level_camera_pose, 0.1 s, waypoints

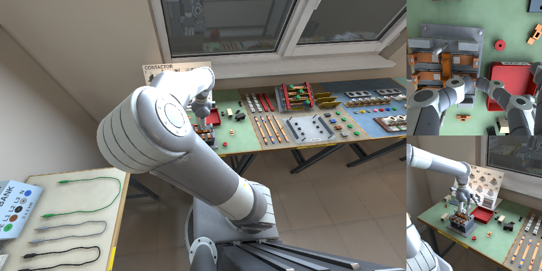R -9 591 490, -1 100 6, -14 -6 99, 3, tips 0 -14 175, 30 96 176, 0 12 177, -30 96 176. Base. Head -3 56. Camera 702, 0 83 56, 100 0 0
R498648372499600506486494599003t500500500i500500500m500500500r500500500 B500500500 E500500

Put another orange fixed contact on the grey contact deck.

R498649372499600506487494599000t500507497m500488496r500499500 B499500500 E501497
